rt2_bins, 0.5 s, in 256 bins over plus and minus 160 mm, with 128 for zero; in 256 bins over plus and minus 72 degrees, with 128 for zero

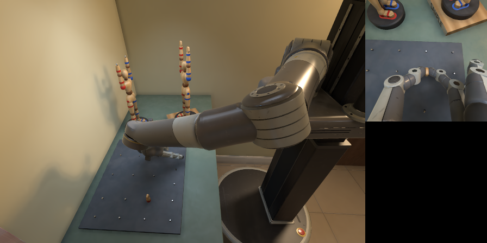R 586 23 63, -3 -54 -84, -100 6 0, 1, tips 0 -12 175, 30 110 169, 0 12 177, -30 113 167. Base. Camera 432 597 692, 4 -77 -63, -100 -2 -4

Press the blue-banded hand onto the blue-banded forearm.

0 128 128 129 128 128 128 255 128 128 128 128 122 132 128 128 128 128 126 129 128 128 128
